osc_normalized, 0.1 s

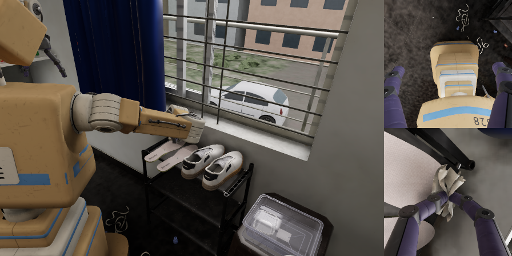R 552 -471 578, 62 -11 -77, 76 -13 63, 0, tips 0 -8 147, 0 8 148. L 405 55 962, 0 0 -100, 0 -100 0, 126, tips 0 75 146, 0 -74 147. Base. Camera -588 -486 1268, 87 -5 -48, -4 -100 3

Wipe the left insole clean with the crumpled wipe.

[0.006, -0.006, -0.056, 0.000, 0.000, 0.000, 1.00, 0.000, 0.000, 0.000, 0.000, 0.000, 0.000, 0.000, 0.000, 0.000, 0.000, 0.000, 0.000, -1.00, 0.000, 0.000, 0.000, 0.000, 0.000, 0.000, 0.000, 0.000, 0.000]
